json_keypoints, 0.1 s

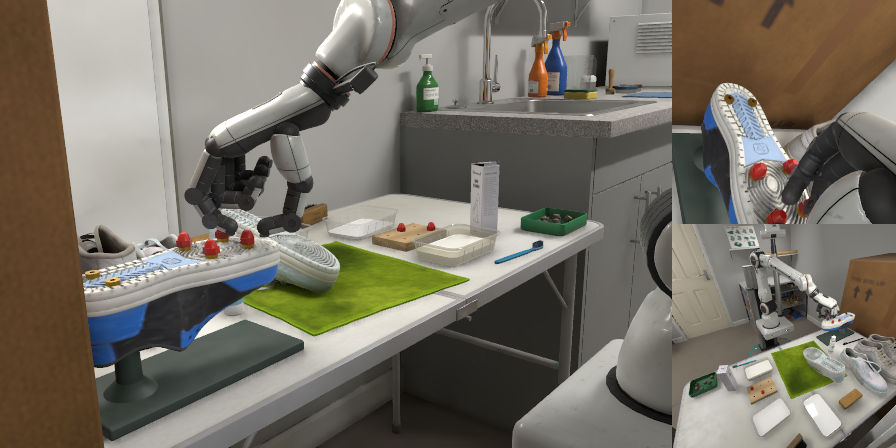R 499 269 863, 8 8 -99, 71 69 11, 9, tips 25 45 154, 25 89 157, 9 61 105, -14 57 94, -30 55 84. Base. Camera -112 767 1072, 66 -71 -24, -74 -67 -3
{"arm": {"points": [489.4, 259.9, 982.0, 489.1, 259.0, 861.2, 509.8, 279.1, 864.5], "thumb": [24.8, 44.7, 154.4], "index": [24.8, 88.6, 156.8], "middle": [8.5, 61.4, 104.6], "ring": [-14.1, 57.3, 93.9], "little": [-30.2, 55.1, 84.3]}, "base": [0.0, 0.0, 0.000]}

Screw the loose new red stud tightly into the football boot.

{"arm": {"points": [491.5, 259.3, 982.4, 491.5, 258.7, 861.5, 508.1, 282.3, 864.9], "thumb": [24.9, 45.1, 154.4], "index": [24.7, 87.6, 156.6], "middle": [8.3, 62.1, 104.6], "ring": [-14.2, 57.4, 93.9], "little": [-29.9, 55.4, 83.9]}, "base": [0.1, 0.0, 0.000]}
